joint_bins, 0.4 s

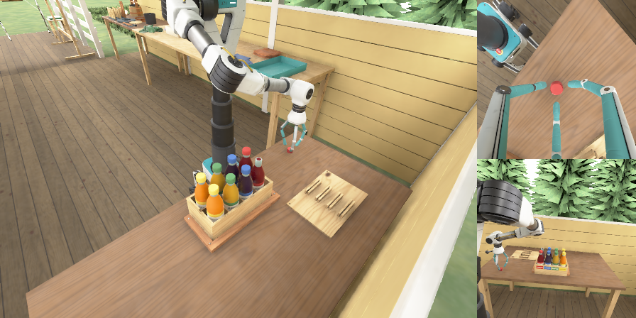R joints 68 3 -110 93 65 -72 81, 425 150 38, 0 0 -100, 95 30 0, 52, tips 0 -31 200, 30 17 200, -27 16 200. Torso joints 481. Base. Camera 1005 -591 721, -62 44 -66, 57 82 2

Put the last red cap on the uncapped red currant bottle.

127 126 124 124 128 132 128 74 128 128 128 127 127 128 128 128 128 128 128 128 128
